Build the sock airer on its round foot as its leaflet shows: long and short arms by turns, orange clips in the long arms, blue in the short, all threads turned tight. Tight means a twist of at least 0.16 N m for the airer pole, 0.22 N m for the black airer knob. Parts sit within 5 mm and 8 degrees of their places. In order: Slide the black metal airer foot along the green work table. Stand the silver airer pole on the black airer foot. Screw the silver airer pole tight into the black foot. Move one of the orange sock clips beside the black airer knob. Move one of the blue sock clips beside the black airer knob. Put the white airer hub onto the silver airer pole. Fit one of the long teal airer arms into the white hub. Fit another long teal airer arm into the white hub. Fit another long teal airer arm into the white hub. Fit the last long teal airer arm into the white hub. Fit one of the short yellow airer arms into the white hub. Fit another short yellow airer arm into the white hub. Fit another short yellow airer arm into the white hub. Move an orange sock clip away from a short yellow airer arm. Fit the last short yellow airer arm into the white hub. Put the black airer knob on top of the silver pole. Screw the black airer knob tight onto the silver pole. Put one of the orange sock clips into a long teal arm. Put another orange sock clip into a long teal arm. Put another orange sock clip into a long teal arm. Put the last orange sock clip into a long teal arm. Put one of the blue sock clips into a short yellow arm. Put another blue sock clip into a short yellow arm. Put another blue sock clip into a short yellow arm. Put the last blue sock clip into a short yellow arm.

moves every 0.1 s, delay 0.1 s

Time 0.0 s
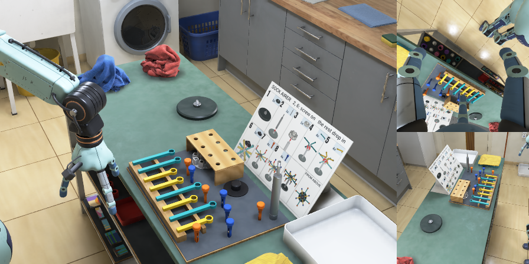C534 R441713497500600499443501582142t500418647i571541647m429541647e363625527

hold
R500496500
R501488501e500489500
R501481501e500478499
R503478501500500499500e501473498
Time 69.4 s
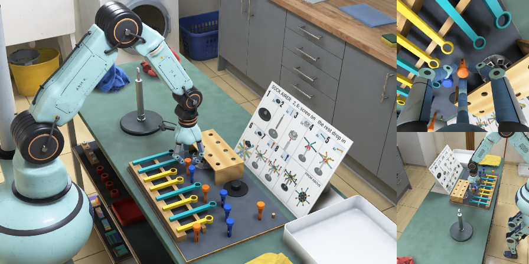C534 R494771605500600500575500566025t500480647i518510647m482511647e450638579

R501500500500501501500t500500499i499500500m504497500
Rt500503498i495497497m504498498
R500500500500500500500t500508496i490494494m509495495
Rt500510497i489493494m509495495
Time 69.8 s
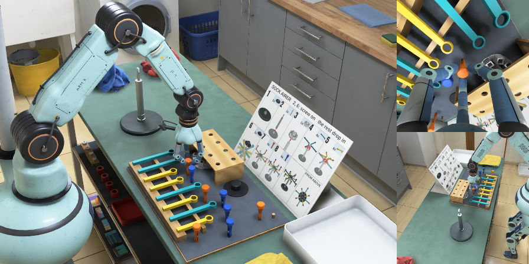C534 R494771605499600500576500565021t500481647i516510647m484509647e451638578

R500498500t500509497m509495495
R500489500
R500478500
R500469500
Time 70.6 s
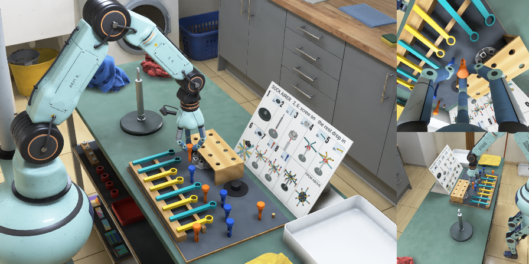C534 R497754605499600500576500565019t500482647i515509647m485509646e444631574

R548496491500500500500t500509496i489492494m510495495
R541501493t500508496i490493495m509495496
R528504495t500509496i489492494m510494495
R514503498t500510495i487491493m511493494
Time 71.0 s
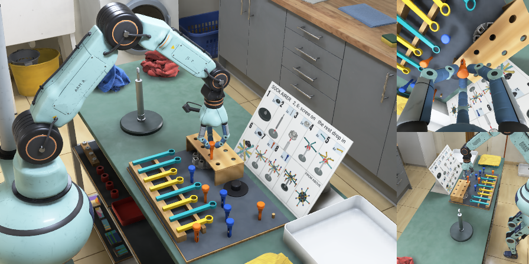C534 R516751601498600500576501565019t500483647i515509647m485509646e453637572

Rt500509496i489492494m510494495
Rt500508497i490493495m508495496
R499500500
hold
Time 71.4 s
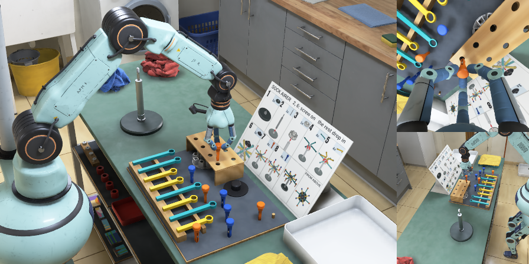C534 R519752601499600500576501565019t500483646i515509647m485509646e455639572

hold
R500502499500500499500
R500504498
R500505498500500498500
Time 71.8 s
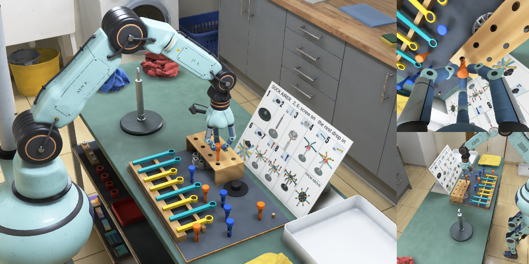C534 R519752601500600500576500565019t500482647i515509647m485509646e455639572

R500506499
R501507499499500499500
R500510499
R500513500
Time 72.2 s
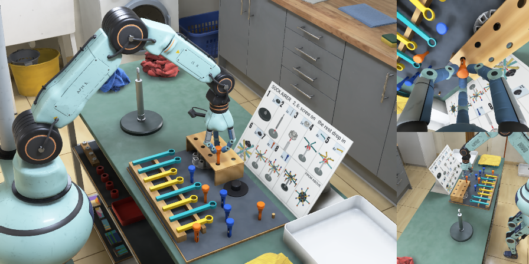C534 R519755600501600500576499565019t500482647i515509647m485509646e455640573

R500515501
R500515500
R500515500
R500514500
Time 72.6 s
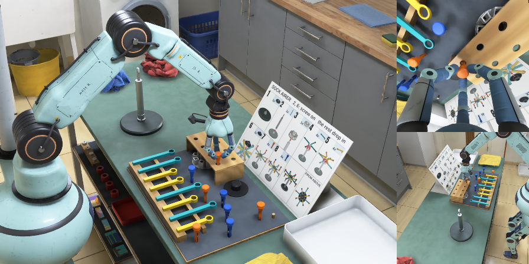C534 R519761600501600499576499565019t500482647i515509647m485509646e457643574

R500512500
R500507500
hold
Rt500510495i489492494m509495495
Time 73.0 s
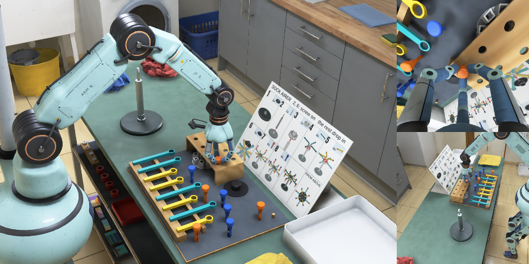C534 R519766600502600499576499565019t500482647i515509647m485509646e459645575

Rt500511495i488491494m511494495
R500500500t500512494i486490492m512493494
hold
hold
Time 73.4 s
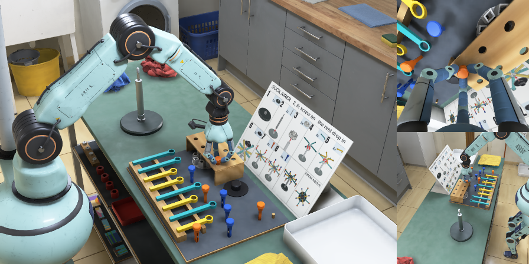C534 R519766600502600499576499565019t500483646i516509647m486509646e459645575

Rm511492494
Rt500510496i488492494m510493495
R500500500t500504498i495496497m504497498
R501501500t500499500i501500500m500501500
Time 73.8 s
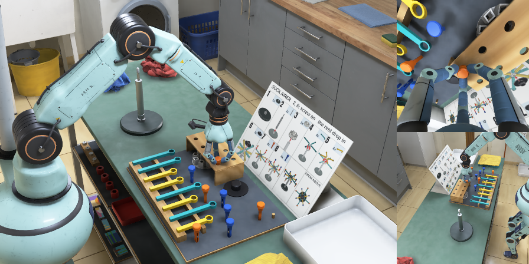C534 R519766600502600499576499565019t500483646i516509647m486509646e459645575

Rt500497500i503501500m498502500
R500500499t500496500i504502500m496502500
R500491499t500493500i506504500m493504500
R499480500m494503501
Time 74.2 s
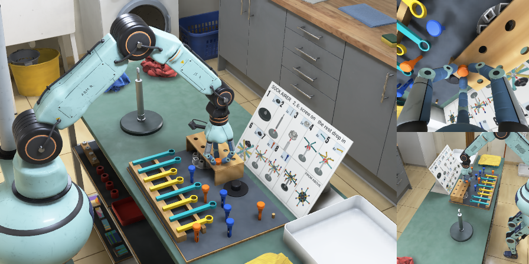C534 R520766600501600499576499565026t500479647i519510647m483511646e459645575

R489475498500499501500i503502500
R475477495500497501500t500499500m498500500
R462489493501495501500m499500500
R452504491500494501500
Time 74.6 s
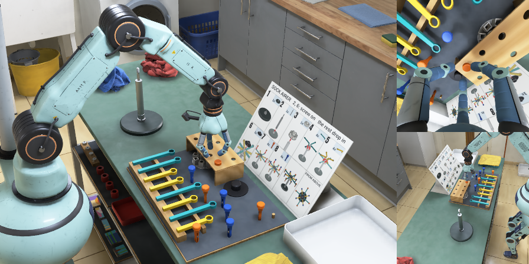C534 R512756599501600500574499568036t500474647i523513647m478513647e453638572

R461515493500495501500
R478519496
R492515498500499501500
hold
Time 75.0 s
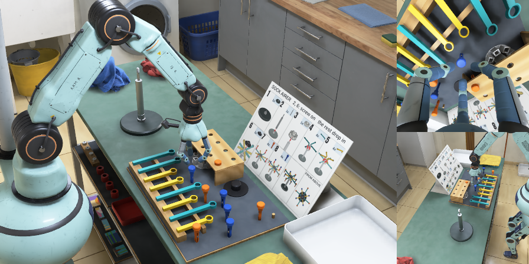C534 R498762596500600500570500572036t500474647i523513647m478513647e447633571

R499501500
hold
hold
hold
R500507498
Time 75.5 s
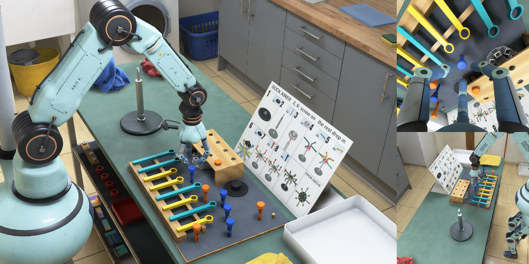C534 R498763596500600500569500572036t500474647i523513647m478513647e448633572

R500515497
R500517498
R500515500
R500511500
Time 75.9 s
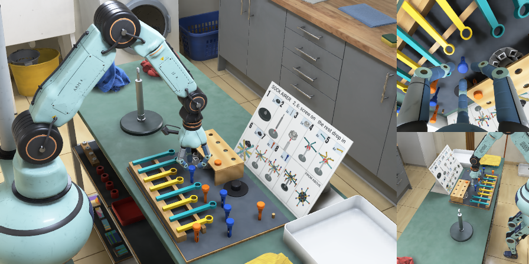C534 R498768595500600500569500572036t500474647i523513647m478513647e451636572

R500506500
hold
hold
hold
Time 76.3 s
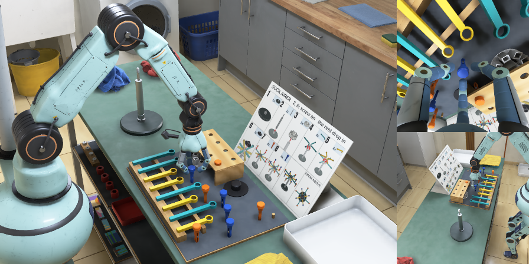C534 R498771595500600500569500572036t500474647i523513647m478513647e452638573

Rt500505500i495497500m504497500
R500500500499501500500
Rt500505500i495497500m505497500
R500501500500500500500t500505500i494497500m505497500
Rt500505500i494497500m505498500
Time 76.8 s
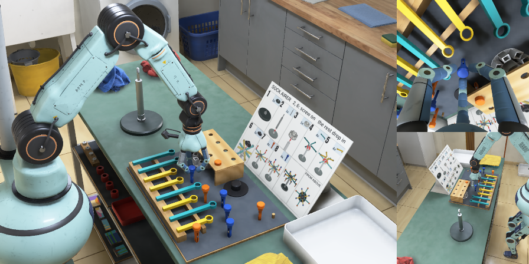C534 R498771595500600500570501571025t500479647i518510647m482510647e452638574

R500500500t500505500i494497500m505497500
Rt500503499i496498498m504498498
Rt500506497i491495495m509495495
Rt500510494i486492491m514492491
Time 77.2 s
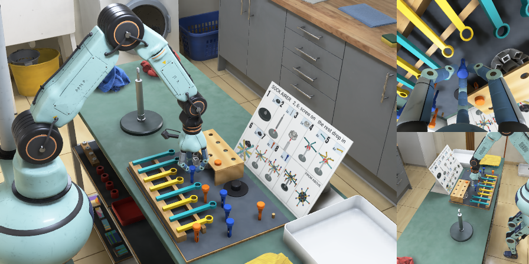C534 R498771595500600500570500572020t500482647i515509648m484509647e452638573

Rt500511494i485491491m514492492
R500498500i486492492
R500489500
R500478500
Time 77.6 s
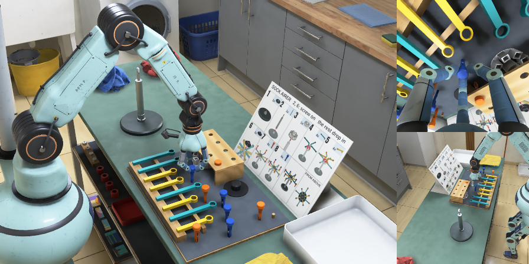C534 R498770595500600500570500572018t500482646i514508647m485509646e452637573

R500468500
R503462501
R515465505
R529472510
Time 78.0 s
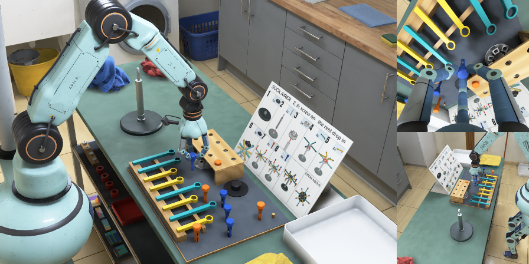C534 R499756595500600500570500572018t500482646i514508647m485509646e445631570

R542483515500500501500
R551493518
R553499519
R550501517
